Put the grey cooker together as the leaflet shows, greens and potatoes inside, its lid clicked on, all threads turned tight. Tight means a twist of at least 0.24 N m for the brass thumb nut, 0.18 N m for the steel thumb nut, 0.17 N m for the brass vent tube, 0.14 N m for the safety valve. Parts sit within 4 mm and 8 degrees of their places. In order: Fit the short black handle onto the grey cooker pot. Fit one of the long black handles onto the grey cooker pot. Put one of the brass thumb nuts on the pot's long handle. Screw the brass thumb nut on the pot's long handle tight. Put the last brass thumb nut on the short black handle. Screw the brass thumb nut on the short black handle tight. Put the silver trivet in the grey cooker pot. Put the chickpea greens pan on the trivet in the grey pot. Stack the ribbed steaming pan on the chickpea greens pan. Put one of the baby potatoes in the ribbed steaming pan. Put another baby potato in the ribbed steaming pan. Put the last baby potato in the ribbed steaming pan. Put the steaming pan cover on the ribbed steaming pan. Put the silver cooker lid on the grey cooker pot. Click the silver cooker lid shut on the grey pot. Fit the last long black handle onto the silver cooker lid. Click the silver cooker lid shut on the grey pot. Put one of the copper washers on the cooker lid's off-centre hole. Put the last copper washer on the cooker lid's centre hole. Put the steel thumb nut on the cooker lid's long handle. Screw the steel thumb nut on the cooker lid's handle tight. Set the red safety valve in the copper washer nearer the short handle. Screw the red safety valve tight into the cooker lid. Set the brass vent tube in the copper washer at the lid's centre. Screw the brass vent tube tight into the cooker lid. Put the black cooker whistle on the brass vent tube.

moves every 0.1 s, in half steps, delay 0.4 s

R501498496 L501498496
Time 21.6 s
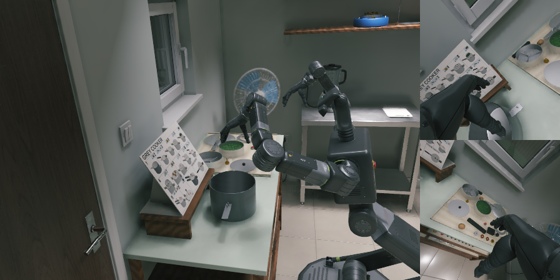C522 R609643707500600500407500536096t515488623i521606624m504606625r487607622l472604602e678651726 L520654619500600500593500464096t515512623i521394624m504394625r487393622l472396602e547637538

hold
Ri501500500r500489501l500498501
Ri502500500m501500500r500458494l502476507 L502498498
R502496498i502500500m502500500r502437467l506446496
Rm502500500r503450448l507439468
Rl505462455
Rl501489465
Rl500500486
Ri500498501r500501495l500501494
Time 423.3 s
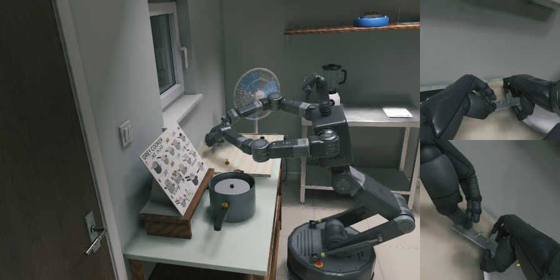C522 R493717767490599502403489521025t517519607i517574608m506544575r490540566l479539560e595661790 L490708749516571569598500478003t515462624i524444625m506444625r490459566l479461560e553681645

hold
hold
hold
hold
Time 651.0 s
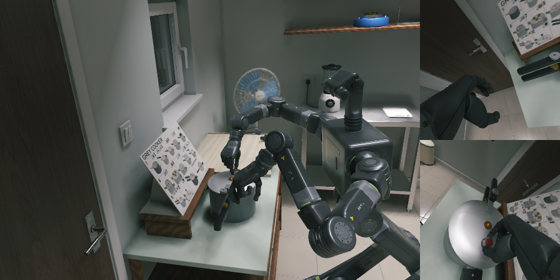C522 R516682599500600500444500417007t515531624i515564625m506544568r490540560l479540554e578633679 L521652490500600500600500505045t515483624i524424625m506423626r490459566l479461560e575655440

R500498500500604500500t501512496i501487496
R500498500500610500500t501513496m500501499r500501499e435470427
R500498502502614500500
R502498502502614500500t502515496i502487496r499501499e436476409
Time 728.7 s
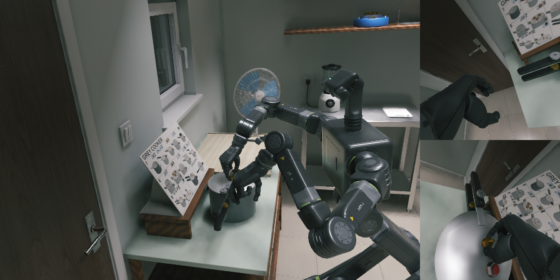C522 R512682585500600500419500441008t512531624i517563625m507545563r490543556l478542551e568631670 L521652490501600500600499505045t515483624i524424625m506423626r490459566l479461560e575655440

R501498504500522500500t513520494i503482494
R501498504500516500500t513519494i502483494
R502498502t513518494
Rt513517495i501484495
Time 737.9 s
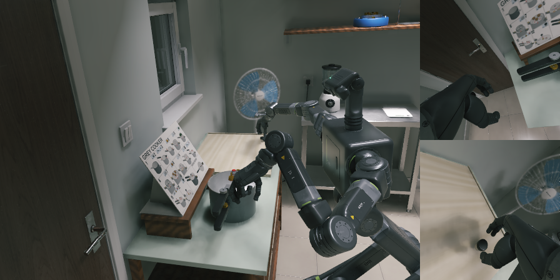C522 R571711779500600500460500592045t515517624i523576625m506577625r490540566l479539560e628648695 L522652490500600499600500505045t515483624i524424625m506423626r490459566l479461560e576655440

hold
R500498498
R500504498
R500508498
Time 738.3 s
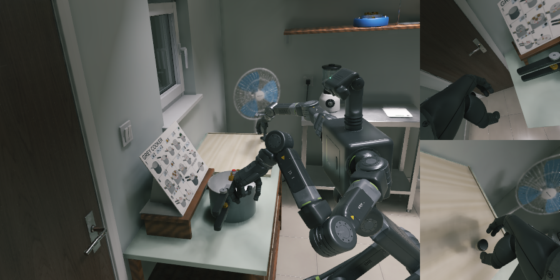C522 R571711778500600500460500592045t515517624i523576625m506577625r490540566l479539560e628648695 L522652490500600499600500505045t515483624i524424625m506423626r490459566l479461560e576655440

R500508498
R500508498
R501508496
R500508498
R500508498
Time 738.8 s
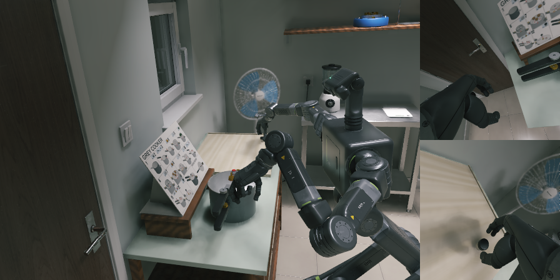C522 R571712778500600500460500592045t515517624i523576625m506577625r490540566l479539560e628648695 L522652490500600499600500505045t515483624i524424625m506423626r490459566l479461560e576655440

R500508498
R499508496
R501510496
R500508498
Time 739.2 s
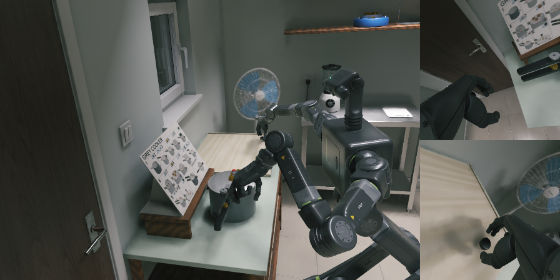C522 R571714778500600500460500592045t515517624i523576625m506577625r490540566l479539560e627648695 L522652490500600499600500505045t515483624i524424625m506423626r490459566l479461560e576655440

R500506498
hold
hold
hold
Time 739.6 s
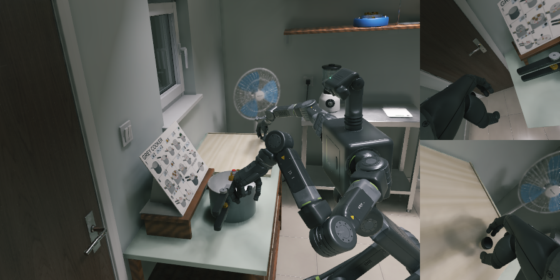C522 R571717778500600500460500592045t515517624i523576625m506577625r490540566l479539560e626648695 L522652490500600499600500505045t515483624i524424625m506423626r490459566l479461560e576655440

Rt500505501i500495501m500494500
Rt500511501i500490501m500488500
Rt500512500i500489500m500488500
Rt500503499i500498499m500498499l500500499
Rt500506498i500496499m500497499r500500499l500500498
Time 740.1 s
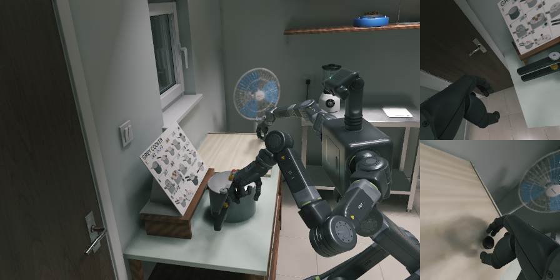C522 R571718778500600500460500592045t515517624i523576625m506577625r490540566l479539560e625647695 L522652490500600499600500505045t515483624i524424625m506423626r490459566l479461560e576655440

Rt501511497i500495499m500495498r500500497l501500497
Rt501514497i499493499m500493498
Rr500500497l501501497
Rt501511498r500500497
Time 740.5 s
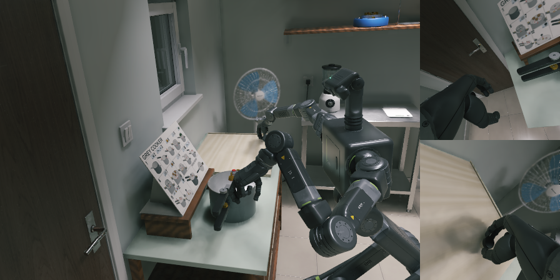C522 R571718778500600500460500592026t515526625i523567625m506567626r490540566l478539560e625647695 L522652490500600499600500505045t515483624i524424625m506423626r490459566l479461560e576655440

Rt501508498i500496499m499495498l501500498
Rr500500497l500500498
Rl500500498
Ri499496499r500501497l500500498
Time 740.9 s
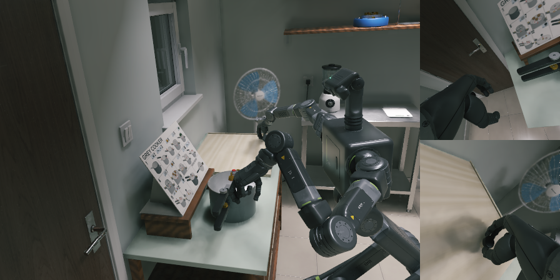C522 R571718778500600500460500592023t515528624i523566625m507566625r490540563l479539557e625647695 L522652490500600499600500505045t515483624i524424625m506423626r490459566l479461560e576655440

R501494496
R499480492r500501498l500501498
R494464483500496500500
R484460451500488500500
R475460420500480500500t500509498i499495499r499501499l500501499
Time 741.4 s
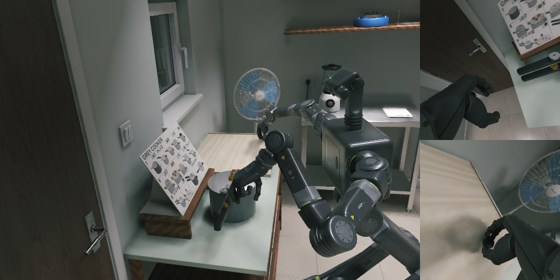C522 R571718778500600500460500592023t515528624i524566625m506566625r490540559l479540553e625647695 L522652490500600499600500505045t515483624i524424625m506423626r490459566l479461560e576655440

R469462399500476500500t500511498
R466464390500472502500t500512497i499494498m500494498r499501499
R465468388500472500500t500513497i499493498r500501499
R464470390498472500500t501514496i499492498m500493498
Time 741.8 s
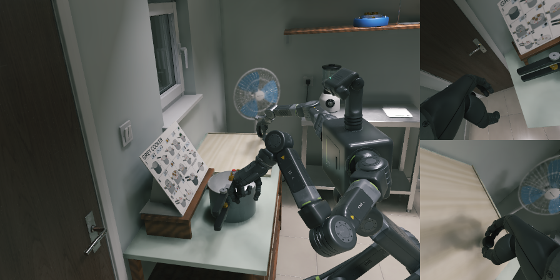C522 R570713774500600500457501590023t515528624i524566625m506566625r490541557l478541551e632649695 L521652490500600499600500505045t515483624i524424625m506423626r490459566l479461560e576655440

R463472388498472500500r500501500
R465472388498470500500
R465472386498470500500
R463472386496472499500e504500499
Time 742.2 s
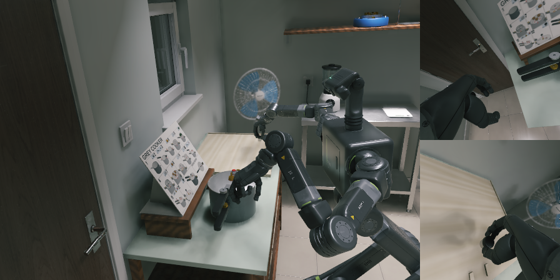C522 R563706753500600501441499581023t515528624i523565625m506566625r490542556l478542551e645651693 L522652490500600499600500505045t515483624i524424625m506423626r490459566l479461560e576655440

R463472386496472499500e498506500
R463470388498472500500
R465470388498472500500
R465470386498470500500
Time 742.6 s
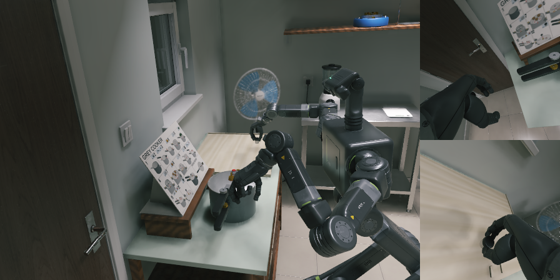C522 R556700731500600501426499567022t515528624i523565625m506566625r490543556l478542551e650651691 L522652490500600499600500505045t515483624i524424625m506423626r490459566l479461560e576655440

R465470388498470500500
R463470388498472500500e463498507
R464470390498472500500
R464470390500472500500
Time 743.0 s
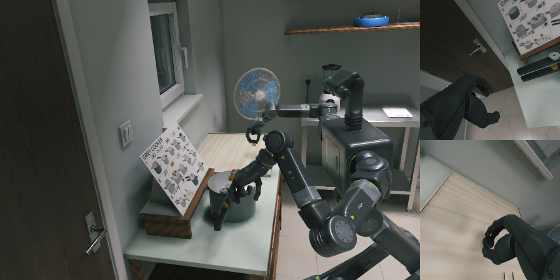C522 R549694709500600501415499552022t515528624i523565625m506566625r490543556l478542551e649651692 L522652490500600499600500505045t515483624i524424625m506423626r490459566l479461560e575655440

R466470390500472498500
R466470390500474500500
R464468390500472500500
R464470390498472500500
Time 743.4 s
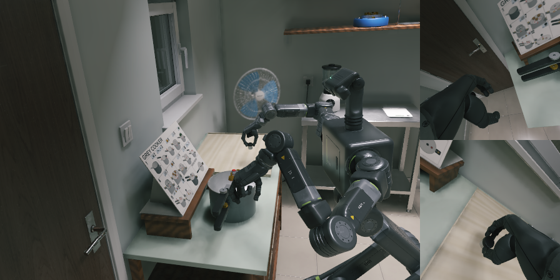C522 R542689686500600500406500533022t515528624i523565625m506566625r490543556l478542551e642649693 L522652490500600499600500505045t515483624i524424625m506423626r490459566l479461560e576655440

R466470390498472500500
R466470392500472500500
R466470390500472500500
R466470390500474500500e410468482 Le500498500
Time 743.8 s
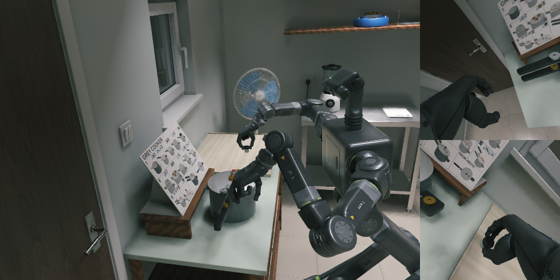C522 R535683664500600501401500514022t515528624i523565625m506566625r490543556l478542551e629645695 L522652490500600499600500505045t515483624i524424625m506423626r490459566l479461560e576655440

R466468390498474500500e408466475
R466468392500472502500e412464468
R466470390500472502500e409466459
R466470390500472500500e411464454
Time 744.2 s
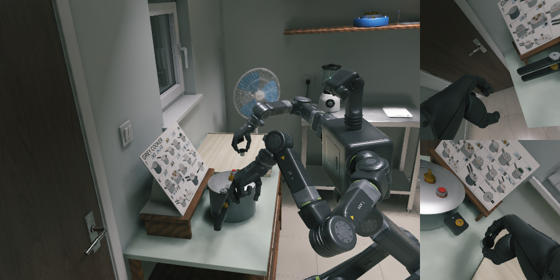C522 R528677641500600501400500494022t515528624i523565625m506566625r490543556l478542551e611640694 L521652490500600499600500505045t515483624i524424625m506423626r490459566l479461560e576655440

R466468390498472500500
R468468393498472502500
R470472397498474502500
R472480405500476500500
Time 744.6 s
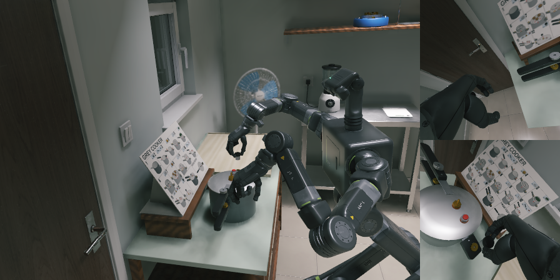C522 R521671619500600501403500475022t515528624i523565625m506566625r490543556l478542551e592633687 L521652490501600499600500505045t515483624i524424625m506423626r490459566l479461560e576655440

R482502437500484500500
R494522471
R501520494498498502500
hold
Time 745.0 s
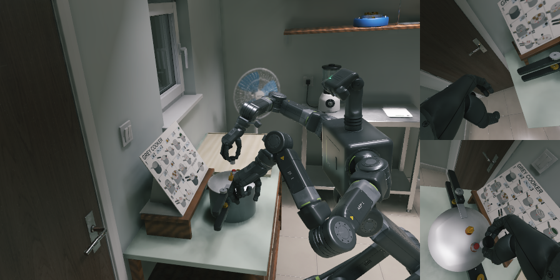C522 R514666596500600500410500457022t515528624i523565625m506566625r490543556l478542551e575627675 L521652490501600500600499505045t515483624i524424625m506423626r490459566l479461560e576655440

hold
hold
hold
hold
